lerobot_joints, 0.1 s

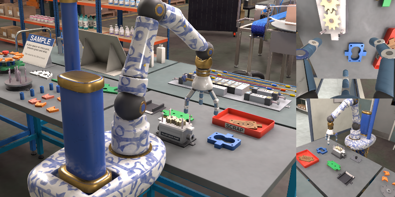R joints -10 16 -23 116 8 50 12, 444 -65 162, 0 0 -100, 87 -48 0, 125, tips 0 -70 147, 61 35 147, -61 35 147. Torso joints 579. Base. Camera -877 -813 784, 73 57 -36, 62 -79 1
{"j1.pos": -10.2, "j2.pos": 15.6, "j3.pos": -22.7, "j4.pos": 116.0, "j5.pos": 7.8, "j6.pos": 49.7, "j7.pos": 12.2, "grip.pos": 88, "thumb_x.pos": 0.0, "thumb_y.pos": -70.3, "thumb_z.pos": 146.8, "index_x.pos": 60.9, "index_y.pos": 35.2, "index_z.pos": 147.1, "middle_x.pos": -60.9, "middle_y.pos": 35.1, "middle_z.pos": 147.1, "t1.pos": 579.1, "forward.pos": 0.0, "left.pos": 0.0, "turn_left.pos": 0.0}

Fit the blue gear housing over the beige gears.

{"j1.pos": -3.9, "j2.pos": 22.4, "j3.pos": -22.8, "j4.pos": 109.3, "j5.pos": 11.0, "j6.pos": 50.4, "j7.pos": 5.1, "grip.pos": 88, "thumb_x.pos": 0.0, "thumb_y.pos": -70.3, "thumb_z.pos": 146.7, "index_x.pos": 61.2, "index_y.pos": 35.5, "index_z.pos": 147.0, "middle_x.pos": -61.2, "middle_y.pos": 35.4, "middle_z.pos": 147.0, "t1.pos": 579.1, "forward.pos": -0.1, "left.pos": 0.1, "turn_left.pos": 0.0}
